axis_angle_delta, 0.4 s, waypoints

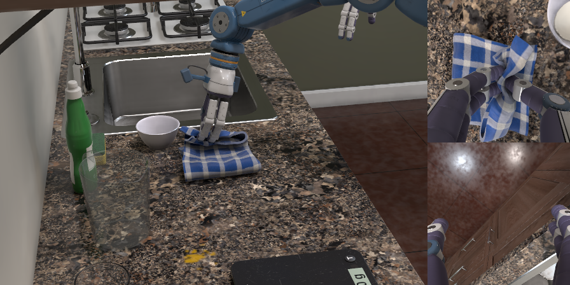R 660 -225 136, 0 0 -100, 0 100 0, 126, tips 0 -75 146, 12 74 147, -12 74 147. L 705 373 59, 5 35 -94, 75 -63 -20, 0, tips 0 15 144, 12 0 146, -12 -1 146. Camera -115 1414 733, 54 -70 -46, -80 -60 -3

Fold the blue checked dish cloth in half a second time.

right position: 0.1 0.0 -0.1; rotation: 0.01 -1.00 0.03 0.1
left position: 0.6 -0.4 -1.8; rotation: 0.43 -0.62 -0.66 0.1; thumb: 0.0 -2.7 -1.5; index: 0.0 2.2 -1.3; middle: 0.0 2.0 -1.2
